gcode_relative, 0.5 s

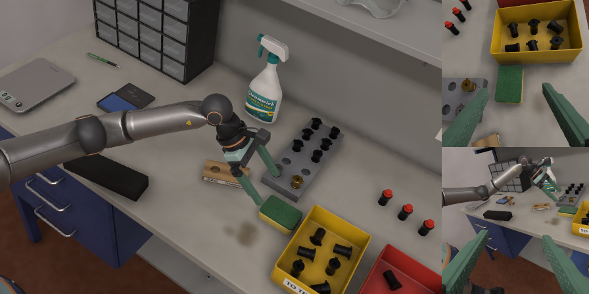R 406 -107 278, 4 96 -28, 94 -13 -31, 80. L 643 306 137, 55 -30 -78, -60 -79 -12, 80. Camera 342 -280 917, 20 66 -72, 98 -18 11

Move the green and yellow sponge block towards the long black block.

T2 G91 G1 X45.9 Y-1.5 Z-56.8 A4.5 B4.9 C1.9 S80.0
